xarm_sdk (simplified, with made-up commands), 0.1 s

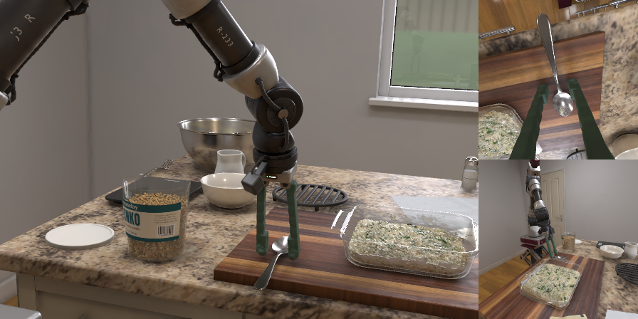R 483 -344 46, 26 0 -97, 0 100 0, 36. Camera -476 -583 415, 93 30 -22, 32 -95 3
arm.set_servo_cartesian([482.5, -344.4, 45.8, 179.9, 15.1, 179.8])
arm.set_gripper_position(321)

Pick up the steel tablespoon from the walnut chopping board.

arm.set_servo_cartesian([482.0, -344.0, 40.1, 179.9, 15.1, 179.8])
